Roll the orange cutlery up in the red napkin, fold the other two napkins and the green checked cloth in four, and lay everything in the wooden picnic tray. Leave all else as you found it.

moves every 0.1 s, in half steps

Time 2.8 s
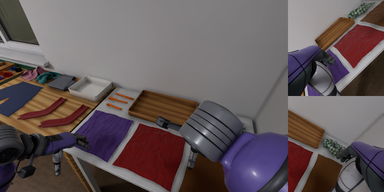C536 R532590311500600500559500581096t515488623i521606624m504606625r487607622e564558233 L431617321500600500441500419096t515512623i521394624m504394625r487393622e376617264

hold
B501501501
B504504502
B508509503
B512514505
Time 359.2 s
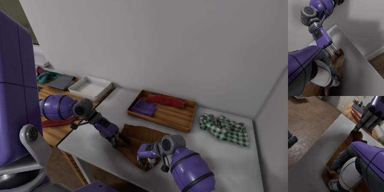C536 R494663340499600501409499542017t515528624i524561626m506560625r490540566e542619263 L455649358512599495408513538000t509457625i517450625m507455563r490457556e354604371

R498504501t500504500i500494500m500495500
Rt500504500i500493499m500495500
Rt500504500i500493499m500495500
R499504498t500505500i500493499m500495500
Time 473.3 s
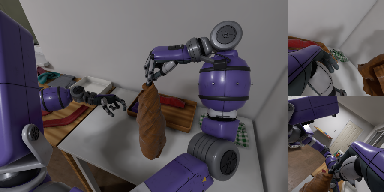C536 R500557349454588507413453515000t513549624i525549625m503546625r490544555e537584302 L462620383561534429424500435051t515486624i524421625m506421625r490460566e347602369

hold
hold
hold
hold
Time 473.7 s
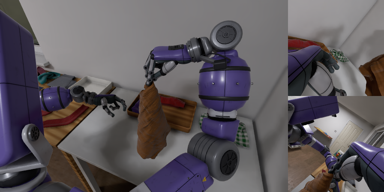C536 R500557349454588507413453515000t513549624i525549625m503546625r490544555e537584302 L462620383561534429424500435051t515486624i524421625m506421625r490460566e347602369

hold
hold
hold
hold
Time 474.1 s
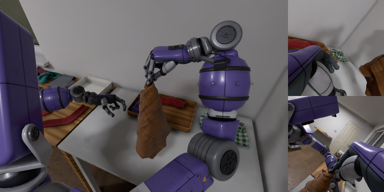C536 R500557349454588507413453515000t513549624i525549625m503546625r490544555e537584302 L462620383561534429424500435051t515486624i524421625m506421625r490460566e347602369

hold
hold
hold
hold
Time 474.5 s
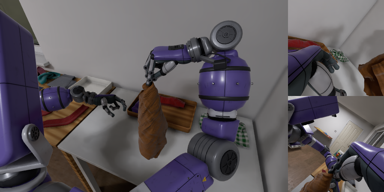C536 R500557349454588507413453515000t513549624i525549625m503546625r490544555e537584302 L462620383561534429424500435051t515486624i524421625m506421625r490460566e347602369

hold
hold
hold
hold
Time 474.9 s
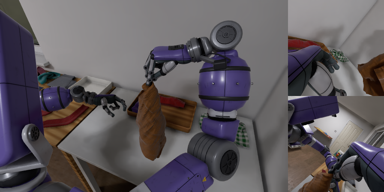C536 R500557349454588507413453515000t513549624i525549625m503546625r490544555e537584302 L462620383561534429424500435051t515486624i524421625m506421625r490460566e347602369

hold
hold
hold
hold
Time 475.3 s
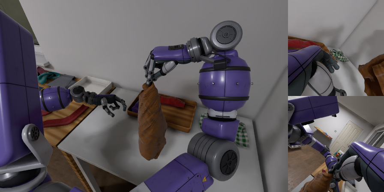C536 R500557349454588507413453515000t513549624i525549625m503546625r490544555e537584302 L462620383561534429424500435051t515486624i524421625m506421625r490460566e347602369

hold
hold
hold
hold
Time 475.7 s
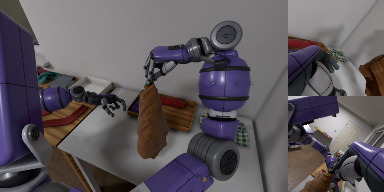C536 R500557349454588507413453515000t513549624i525549625m503546625r490544555e537584302 L462620383561534429424500435051t515486624i524421625m506421625r490460566e347602369

hold
hold
hold
hold
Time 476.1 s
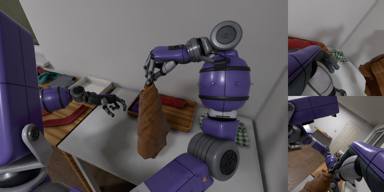C536 R500557349454588507413453515000t513549624i525549625m503546625r490544555e537584302 L462620383561534429424500435051t515486624i524421625m506421625r490460566e347602369

hold
hold
hold
hold
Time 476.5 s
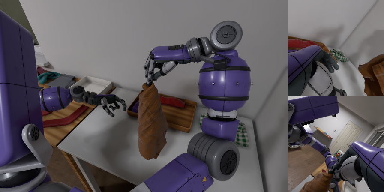C536 R500557349454588507413453515000t513549624i525549625m503546625r490544555e537584302 L462620383561534429424500435051t515486624i524421625m506421625r490460566e347602369

hold
hold
hold
hold
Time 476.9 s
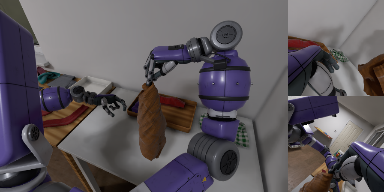C536 R500557349454588507413453515000t513549624i525549625m503546625r490544555e537584302 L462620383561534429424500435051t515486624i524421625m506421625r490460566e347602369

hold
L502498499500502500500t500496500i500502500m500503500
L506494500501506502500t500494500i500505500m500505500
L513486501503510501500t500494500m500505500
L518482501503516503500t500495500i500504500m500505500
